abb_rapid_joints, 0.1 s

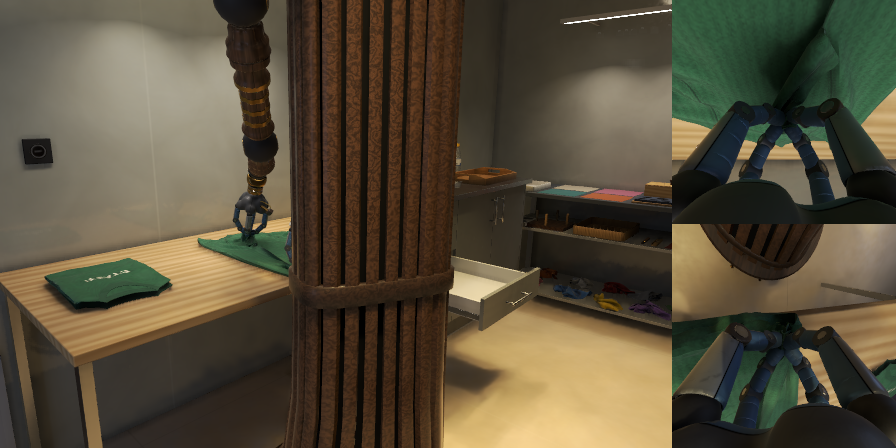R joints -14 -12 -14 103 16 -91 -43, 358 29 838, -14 30 -94, 35 91 24, 7, tips 0 -15 174, 10 0 171, 2 11 171, -12 -1 172. L joints -20 35 14 46 -19 -66 -7, 825 117 853, 26 13 -96, -91 35 -21, 9, tips 0 16 174, 10 1 171, 0 -13 172, -13 0 172. Torso joints 605. Base. Camera -1071 449 1319, 91 -34 -22, -35 -94 0
T_ROB_R: MoveAbsJ [-13.6,-12.1,-13.7,103.3,16.3,-90.6,-43.1], vmax, fine, tool0;
T_ROB_R: g_MoveTo 6.6;
T_ROB_R: Set_thumb [0.0,-14.9,173.6];
T_ROB_R: Set_index [10.0,0.3,171.4];
T_ROB_R: Set_middle [1.9,11.3,171.3];
T_ROB_R: Set_ring [-12.0,-0.7,172.0];
T_ROB_L: MoveAbsJ [-19.9,34.7,14.5,46.2,-18.9,-66.2,-7.3], vmax, fine, tool0;
T_ROB_L: g_MoveTo 9.5;
T_ROB_L: Set_thumb [0.0,15.9,174.0];
T_ROB_L: Set_index [10.2,0.7,170.7];
T_ROB_L: Set_middle [0.5,-13.2,172.1];
T_ROB_L: Set_ring [-12.6,0.5,171.9];
Set_torso [604.6];
Set_base [0.0,0.0,0.0];

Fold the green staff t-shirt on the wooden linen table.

T_ROB_R: MoveAbsJ [-13.4,-12.2,-13.4,102.8,16.8,-90.0,-43.7], vmax, fine, tool0;
T_ROB_R: g_MoveTo 0.0;
T_ROB_R: Set_thumb [0.0,5.4,159.4];
T_ROB_R: Set_index [-17.8,-0.3,149.3];
T_ROB_R: Set_middle [-0.1,-16.5,150.1];
T_ROB_R: Set_ring [17.0,0.5,149.9];
T_ROB_L: MoveAbsJ [-19.7,35.1,14.1,43.3,-19.6,-63.2,-6.0], vmax, fine, tool0;
T_ROB_L: g_MoveTo 0.0;
T_ROB_L: Set_thumb [0.0,-4.8,159.6];
T_ROB_L: Set_index [-15.6,-0.3,150.5];
T_ROB_L: Set_middle [0.4,15.8,149.8];
T_ROB_L: Set_ring [16.4,-0.4,149.9];
